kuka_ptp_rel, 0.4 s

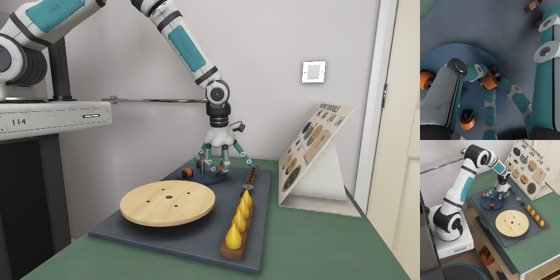R joints -36 43 101 16 32 103, 495 359 51, -2 17 -99, 16 -97 -17, 24, tips 0 -20 146, 100 -32 140, 12 16 146, -12 16 146, -100 -32 140. Torso joints 666. Base. Camera 793 -312 288, -44 88 -19, 89 45 0

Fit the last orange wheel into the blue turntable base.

PTP_REL {A1 0.05, A2 0.20, A3 0.09, A4 0.13, A5 -0.27, A6 -0.21}
GRIP(9.9)
SET_thumb({thumb_x 0.0, thumb_y -1.7, thumb_z 0.9})
SET_middle({middle_x 0.8, middle_y 2.2, middle_z 1.0})
SET_ring({ring_x -0.9, ring_y 2.1, ring_z 1.0})
